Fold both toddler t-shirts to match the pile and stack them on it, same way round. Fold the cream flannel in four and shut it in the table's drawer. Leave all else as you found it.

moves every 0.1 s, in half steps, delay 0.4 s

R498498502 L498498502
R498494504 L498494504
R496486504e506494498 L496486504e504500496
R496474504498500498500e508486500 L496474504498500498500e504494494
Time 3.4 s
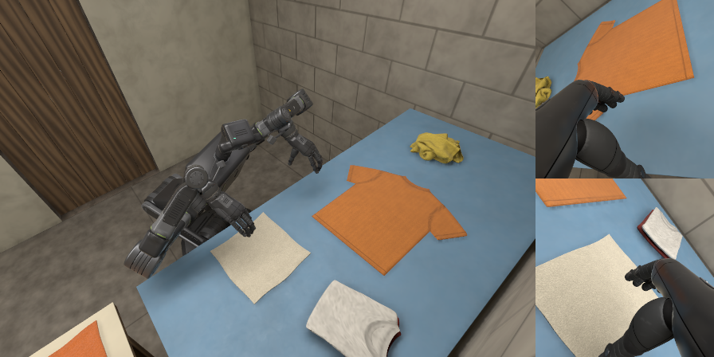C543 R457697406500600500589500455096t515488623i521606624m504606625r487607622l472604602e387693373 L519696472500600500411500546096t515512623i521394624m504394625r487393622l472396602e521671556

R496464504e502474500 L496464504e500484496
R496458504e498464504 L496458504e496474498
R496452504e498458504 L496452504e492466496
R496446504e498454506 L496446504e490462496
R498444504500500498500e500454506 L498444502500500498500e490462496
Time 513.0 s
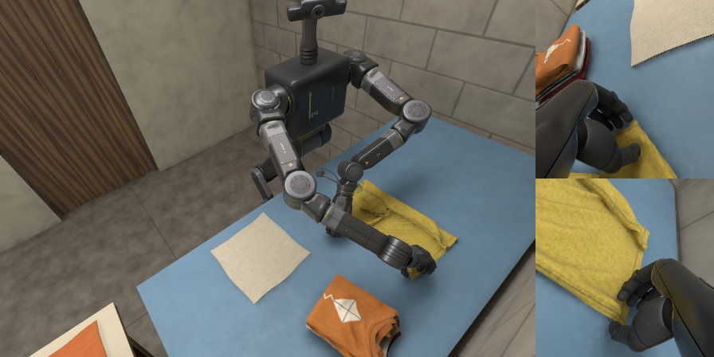C543 R596723370513598488583495556029t515525624i521569625m504569625r488570622l472572609e510656402 L541723415498600496543505590029t515475624i521431626m504431625r488431621l472428609e617651478

R500502504 L500502502
R502502504 L500502504
L500502504
R500502502 L500502502
R500502502 L500502502
R500502502 L500502502
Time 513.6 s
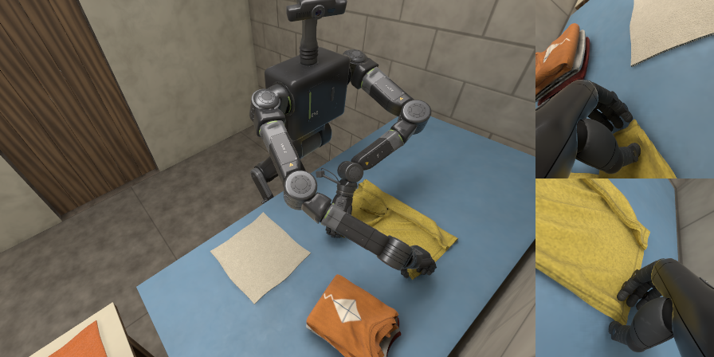C543 R596724370513598488583495556029t515525624i521569625m504569625r488570622l472572609e511657402 L541724415498600496543505590029t515475624i521431626m504431625r488431621l472428609e617651478

R500504502t500499500
hold
R500502502
Lt501501500
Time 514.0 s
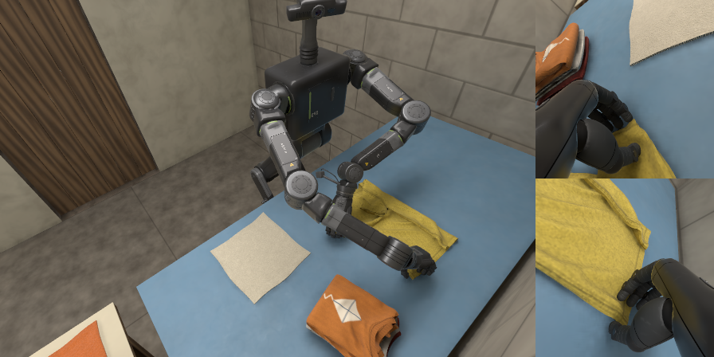C543 R596725370514598488583495556029t515525624i521568625m504569625r488570622l472572609e511657402 L541725415498600496543505590029t515475624i521431626m504431625r488431621l472428609e617652478

Rt499499501i500501501
Lt501501501
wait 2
Rt499504500i500496500m500498500r500497500l500497500 Lt500498500i500504499m500502500r500502500l500503500
R500502504t499506500i500494500m500495501r500495500l500495500 L502502504t500494500i500506500m500504501r500504500l500505500
R502502504t500507499i500493499m500495500r500495500l500495500 L502502506m500504500r500504500l501505500
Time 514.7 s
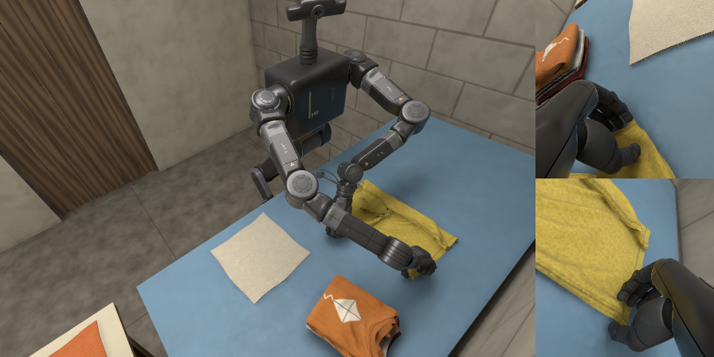C543 R596724370514598488583495556029t515525625i521568626m504569625r488570622l472572609e512657402 L541724415498600496543505590029t515475625i521431626m504431625r488431621l472428609e617652478

R504502506t500506500i500493500m500495500r500495500l500495500 Lt500494500i500505500m500505500r500504500l501506500
R504502506t500505500i500493500m500494500r500495500l500494500 L502502506t500495500i500506500m500506500r500504500l500506500
R502502506t500504500r500495500l500494500 L502502506t500494500i500506500r500504500l500505500
R502502504t500505500i500493500m500494500r500495500l500494500 L502500506t500494500i500506500m500505500r500504500l500505500
R502502504t500505500i500493500m500494500r500495500l500494500 L504500506t501494500i500506500m500506500r500505500l500506500
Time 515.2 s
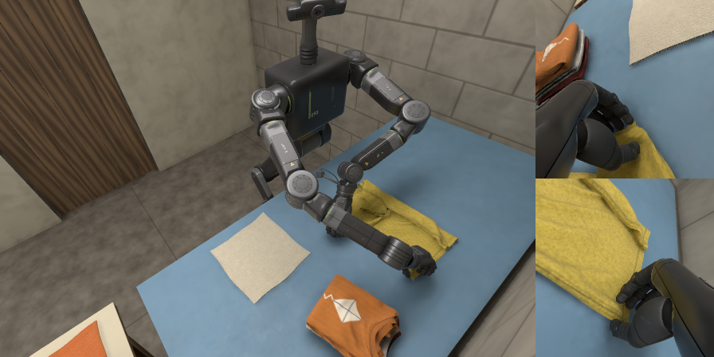C543 R597724371514598488583495556017t515531624i521562626m504564625r488564622l472566609e512657403 L541724416498600496543505590019t515470625i521437626m504436625r488435621l473434609e617652478

R504502506t500506500i500492499m500494500r500495500l500494500 L504502506t501494500i500506500m500506500l500506500
R504504506t500507499i500491497m500494499r500495500l501494500 Lt500494499i500507499m500506499r500505500l500506500
R504502506t500508499i500493498m500493499r500494500l501494500 L502502506t500493499i500507498m500506499r500505500l500506500
Rt501506499i500497499m500493499r500494500l500494500 Lt500492499i500507498m500506500r500505500l500506500
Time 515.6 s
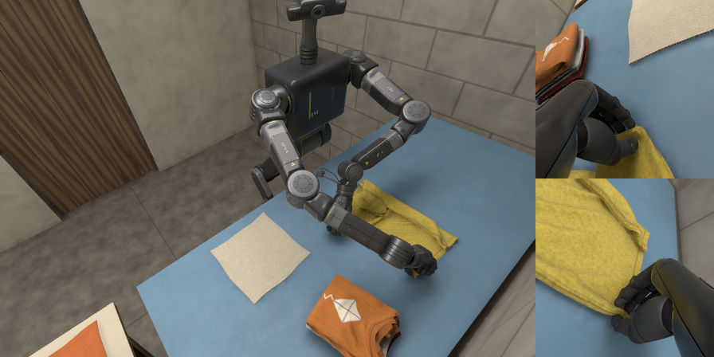C543 R598724371514598488583495556007t515535625i521556627m504558626r488558622l472559609e513657403 L541724416498600496543505590007t514465625i521443626m504442626r488439621l472440609e617652479

Rm501498499r500494500 L502500504t500497499i499502499m500505500r500505500
Rt501513496i499494498m501497498 Lt501493498i499504499m501502499r500507500
Rt502519493i499491496m501495497 Lt501486496i498508498m501503498
R500502504t502523492i499489496 L502502502t502481493i499512496m501504497
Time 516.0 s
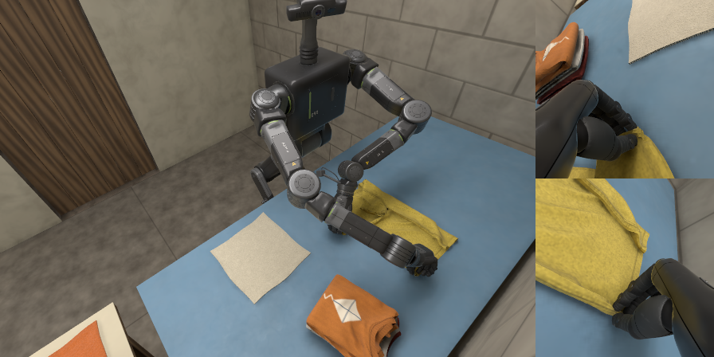C543 R599724372514598488583495556000t514537626i522551626m503551626r487551622l472551610e513657403 L542724417498600495543505590000t515462626i522447626m504449626r488446622l472449610e618652479

Lt502479492m500505497
hold
Rm500494497
R498502504 Li497512496
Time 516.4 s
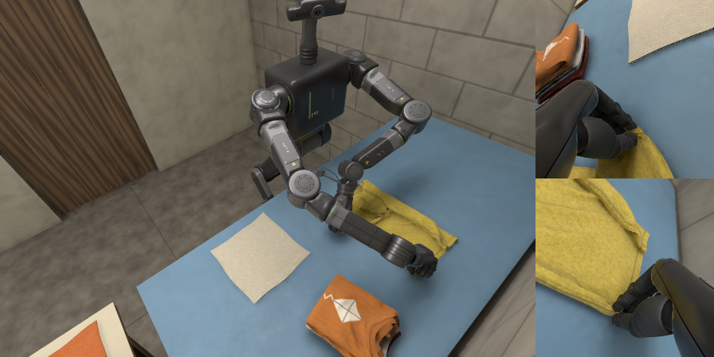C543 R599724372514598488583495556000t515537626i522551626m504551626r487547622l472549610e513657403 L542724417498600495543505590000t515461625i521447626m504449626r488452622l472451610e618652479

hold
Rm501494497 Lt502480493m501506498
hold
Lm501506497
L500498504
R498500504 L500494504
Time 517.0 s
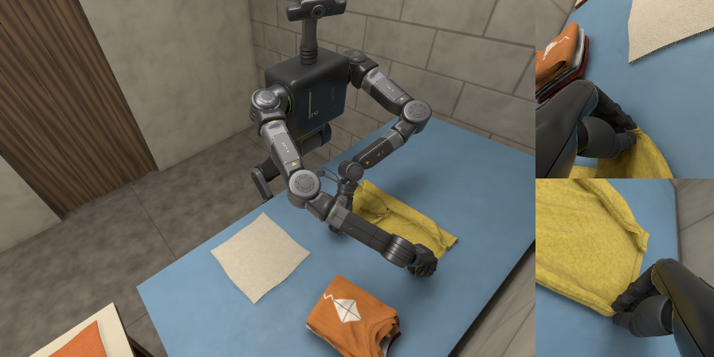C543 R599724372514598488583495556000t514538626i523551626m503551626r487547622l472549610e513657403 L542725417498600495543505590000t514460625i521447626m504449626r488453622l472451610e618652479

R498496504 L502488502
R500494504 L502482502
R500490504498500502500 L504478504
R502488504 L504476506498502500500
R502486504498500502500 L506474508498504502500
R502484504498500502500 L506472508498504502500
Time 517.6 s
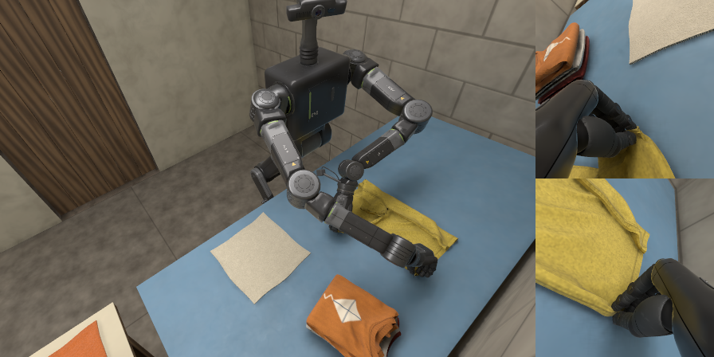C543 R599724372514598488583495556000t514538626i523551626m503551626r487547622l472549610e513657403 L542723417498600496543505590000t514459625i521447626m504449626r488453622l472451610e619651479

R504484506496500502500 L510470510498504502500
R504484506496500502500 L510470512498506504500
R506484508496500504500 L514470514496506504500
R506484508496500504500 L516470515496508504500
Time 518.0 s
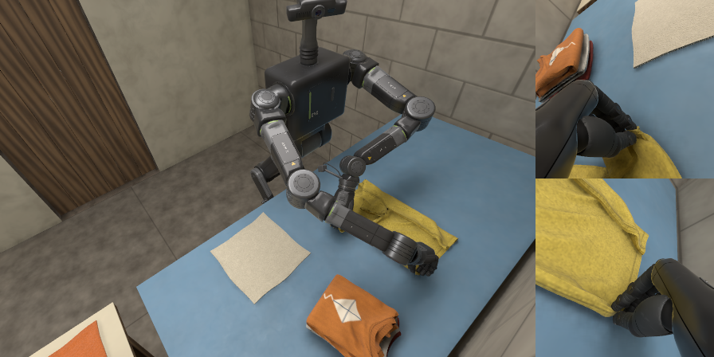C543 R599722372512598487583497556000t514539625i523551626m503551626r487547622l472549610e512655402 L543718418497600495544506590000t514459625i521447626m504449626r488453622l472451610e621648480

R510484510494500506500 L519470517494510504500e529474519
R510482512494500506500 L523470519494510506500
R510482512492498506500 L525470521494512508500
R510484512492498508500 L529470525494512508500
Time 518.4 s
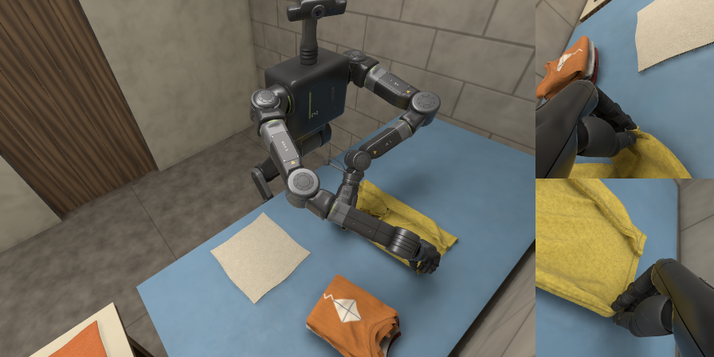C543 R600719373510598484583501556000t514539625i523551626m503551626r487547622l472549610e512653402 L545713420495600493548509587000t514459625i521447626m504449626r488453622l472451610e626645483

R514484512492500508500 L531470525492514508500
R514486514490500508500 L531474529492516508500
R514486516490500510500 L535476529490516508500
R514486516490498510500 L537478531490516510500
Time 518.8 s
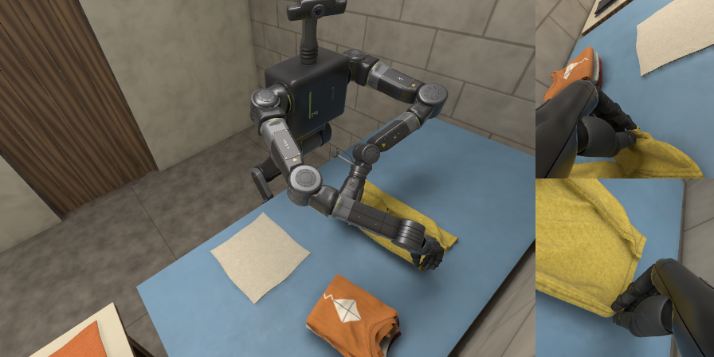C543 R602717375505598480582507556000t514539625i523551626m503551626r487547622l472549610e514650401 L550707423489599489554515583000t514459625i521447626m504449626r488453622l472451610e633640488

R517488517490498510500 L537482533490518510500
R516490515488498510500 L537484533490518510500
R516492515488500512500 L537488533490520510500
R514494516488500510500 L539492531492518510500
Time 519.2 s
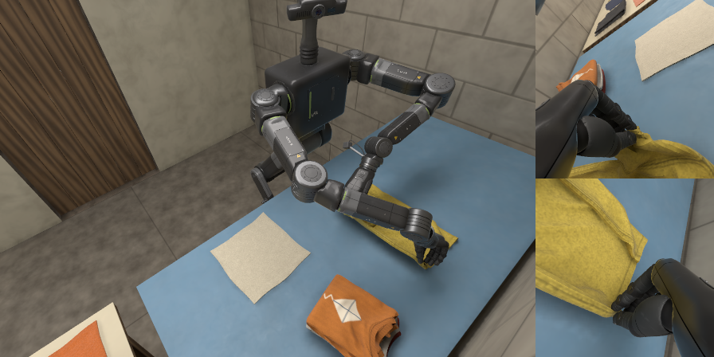C543 R605714377499597474582516556000t514539625i523551626m503551626r487547622l472549610e518647402 L557702428482597484561523576000t515459625i521447626m504449626r488453622l472451610e641635497

R514494516490500510500 L539494529490518510500
R514496516490498510500 L537498529490518510500
R514498514490500510500 L535502531490518508500
R514500514488500510500 L535504529492518508500e502476510
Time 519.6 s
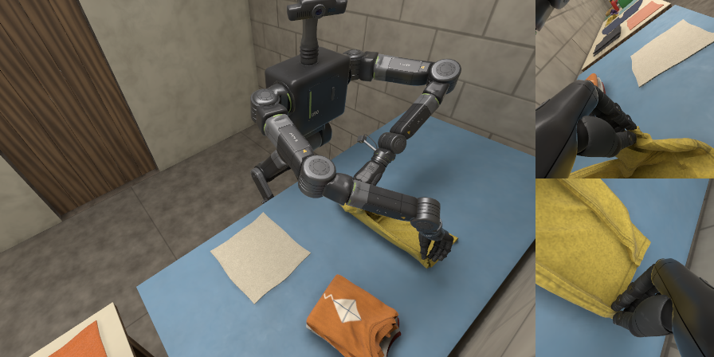C543 R608713379492594467580527554000t514539625i523551626m503551626r487547622l472549610e523644404 L564700434473594481568533565000t515459625i521447626m504449626r488453622l472451610e645624503

R512500514490500510500e533490519 L533508527492516508500
R512502512490498508500e531490519 L531512527494516508500e508508516
R510502510492498506500 L527512525494514508500
R508504512492500506500 L525516521494512506500e513524520
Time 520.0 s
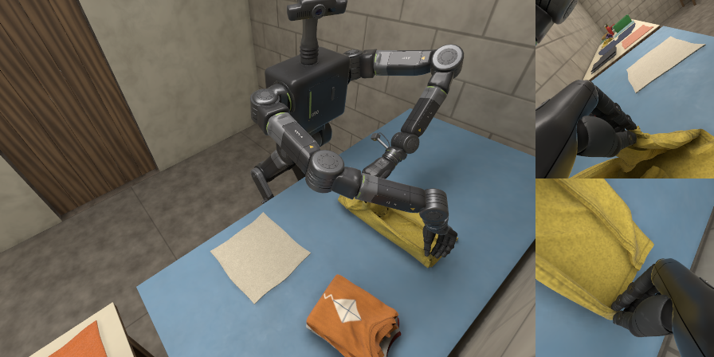C543 R611713381485591460577536553000t514539625i523551626m503551626r487547622l472549610e529643407 L571700440464591478573542554000t515459625i521447626m504449626r488453622l472451610e645615505

R506506510492500506500 L521518517494512506500e513534518
R506506510494500506500 L518520515494510504500
R506508508496500506500 L516520513496508504500
R504506506496500504500 L512520512496508504500e504526506
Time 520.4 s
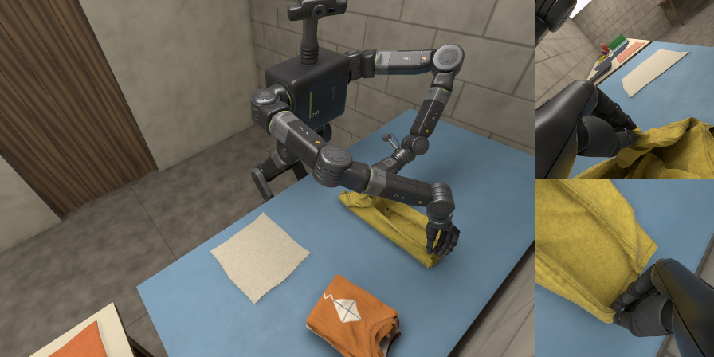C543 R613714383480587455575543551000t514539625i523551626m503551626r487547622l472549610e535641410 L577703444457588478575548545000t515459625i521447626m504449626r488453622l472451610e647618508

R502508506496500504500 L510522512496506504500e504530508
R502508504496500502500 L508522510498504502500e504532510
R500508504 L506520508498504502500e504528510
R500508504498498502500 L504520504e502528506
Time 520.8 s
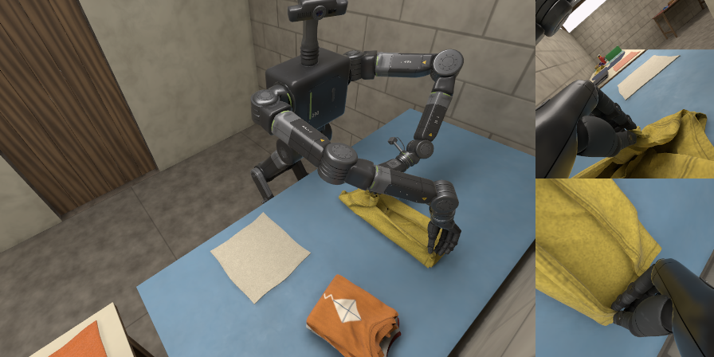C543 R615716384477585452573548549000t514539625i523551626m503551626r487547622l472549610e539642413 L581707447453585478576552538000t515459625i521447626m504449626r488453622l472451610e649623511

R498508502 L502518504498502500500e502524506
R500506502 L500516502498502500500e500520502
R498506502 L500516502e500522504
R498504502e502514506 L498512500e500522504
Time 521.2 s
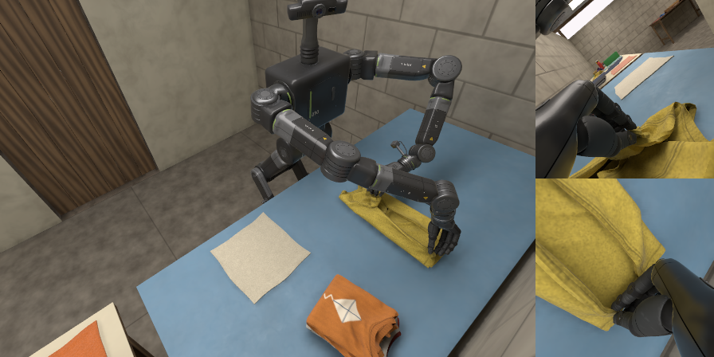C543 R616718385476583451572550549000t514539625i523550626m503551626r487547622l472549610e541643416 L582711449451584478576554536000t515459625i521447626m504449626r488453622l472451610e650629513

Re500514504 L498508500e500516504
hold
hold
hold
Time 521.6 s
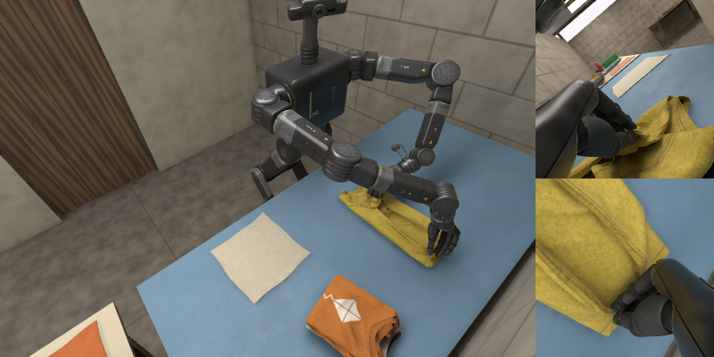C543 R616719385476583450571550549000t514539625i523550626m503551626r487547622l472549610e542645417 L583715449450584478577554534000t515459625i521447626m504449626r488453622l472451610e650634514

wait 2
R496498500 L496500500
R494498500 L496500498
hold
R496496500
hold
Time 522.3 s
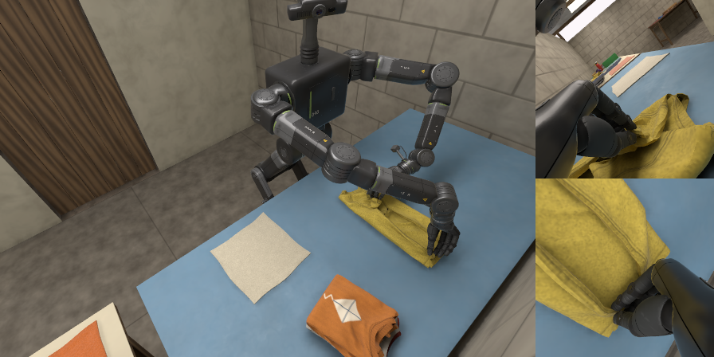C543 R616719385475583450571550549000t514539625i523550626m503551626r487547622l472549610e541646417 L583715449450584478577554534000t515459625i521447626m504449626r488453622l472451610e650635514

hold
hold
hold
R496498500502500496500t503519493i497491496m501496497r500502500l500502500 L496496500502500496500t502483494i499511496m500505498r499498500l500498500
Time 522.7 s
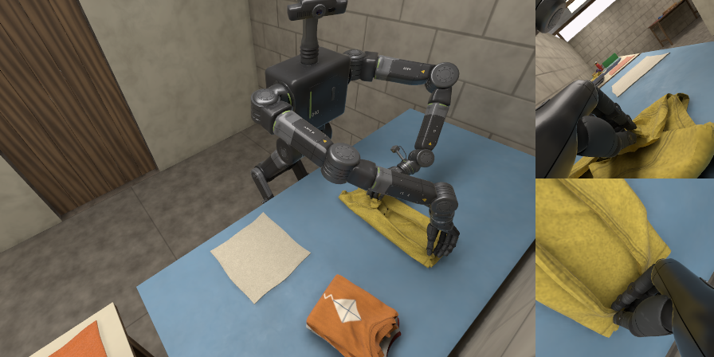C543 R615719385475583450571550549000t514539625i523550626m503551626r487547622l472549610e541646417 L583716448450584478577554534000t515459625i521447626m504449626r488453622l472451610e650635514

R496496500506500492500t502505497i499503500m500506500r499511501l498509501 L496496500504498492500t501497497i500499499m500494499r499488502l498492501e502488502
R494496498510502486500t502486499i500519501m500515500r499522501l498521501 L496496500508498486500t500516500i500483500m500485500r499478501l499476501
R494496500511502484500t502477499i500525501m500525500r500528500l500527500 L496496500508496484500t500525500i500478500m500475500r500476500l500474500e500476496
R494494498511500482500t501476500i499524498 L496494500509496482500t500525500i500481499m500480500r501485499
R494494500511500480500t500487500r501511499 L498496500509496480500t500513499i500489498m500488499r501490499l501491499
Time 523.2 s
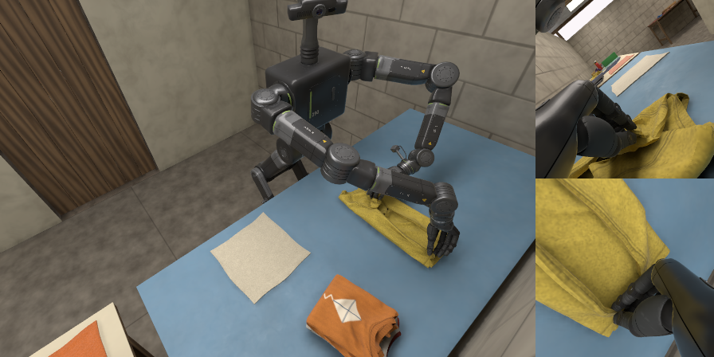C543 R616719385477585452572548550000t513538625i522550626m504552625r487550622l471551610e539646415 L583715448453585479578552535000t515459625i521446627m504448626r487450622l472449610e650634513

R494496500513500480500i499505499m500504500l502505499 L496496500509496480500i500495499r500494499l501495499
R494498500513500482500l501503499 L496496500507496482500
R496496500509500484500 L498496500508498484500
R496496500508500488500 L498496500506498488500r500499500
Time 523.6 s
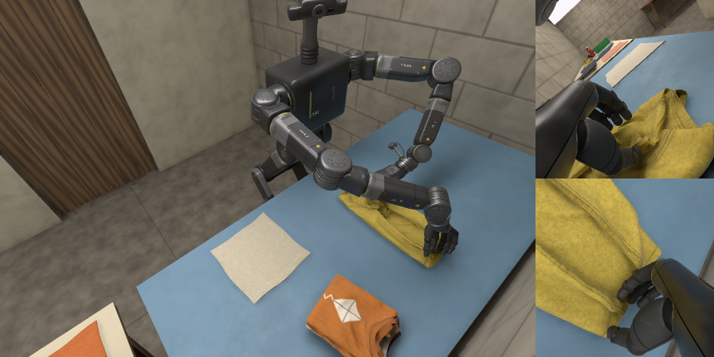C543 R615719385488590458578535552046t515516624i521577625m504576625r487577622l471578610e532647410 L583715449464592483582540540044t515484624i521425625m504424625r487426622l471423610e649627511

L498496502
L498498502502500498500
L500498502
hold
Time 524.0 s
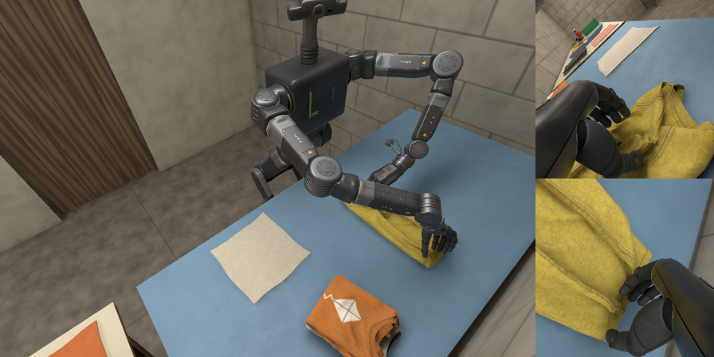C543 R615719385498594465581522554047t515515624i521578625m504577625r488578622l472580609e526650407 L583715448475596487585529543047t515484624i521422625m504422625r487422621l472420609e647621507

hold
R500498504502500494500 L500498504502498496500
R504498506506500490500 L504498506504496492500
R506500508510502488500 L508498508506496490500
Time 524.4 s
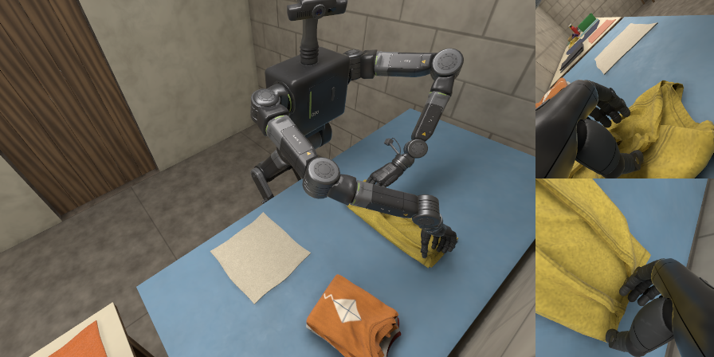C543 R615719385499594466581521555047t515515624i521578625m504577625r488578622l472580609e526650407 L583715449475596488586528544047t515484624i521422625m504422625r487422621l472420609e646620507

R506500510512502486500 L510498510508496488500
R506500512511502484500 L512500512508496486500
R508498512511500480500 L512500512509496484500
R510498514513500480500 L514500512509494482500e486468486
R512500516515502478500 L516498513511494482500e492474496
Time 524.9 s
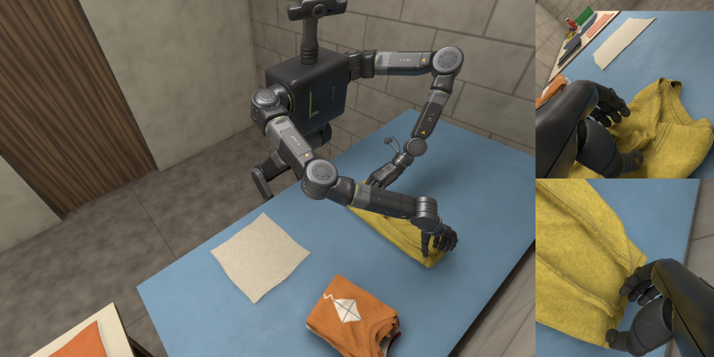C543 R617719386504595470583513555047t515515624i521578625m504577625r488578622l472580609e524652406 L585715450480598490586522546047t515484624i521422625m504422625r487422621l472420609e645616506

R515500518513502480500 L516498515511492482500e496480502
R517498519511502484500 L520498515511492482500e496480502
R519496521510502486500 L520498515511492482500e496480502
R521496521508502486500 L522498515511490484500e498482504
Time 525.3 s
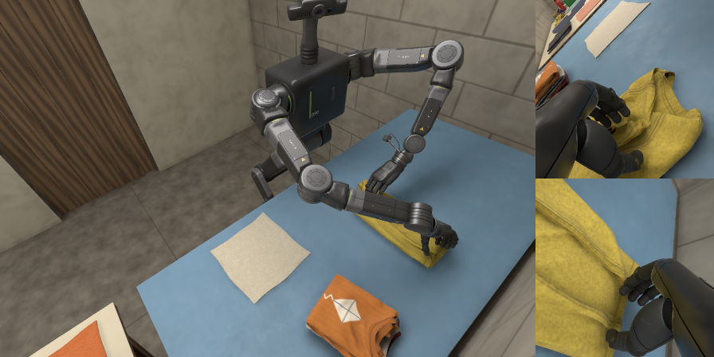C543 R620719389519596479584495555047t515515625i521578625m504577625r488578622l472580609e520657406 L589716453493600497586507551047t515484624i521422625m504422625r487422621l472420609e643610504

R515498520508502486500 L523498517511490484500e498486504
R510496516508500488500 L525498517511490484500e500488506
R502496510506498496500 L522498515511490484500e500494504
R498492506504498502500 L520496513508488488500e502494508
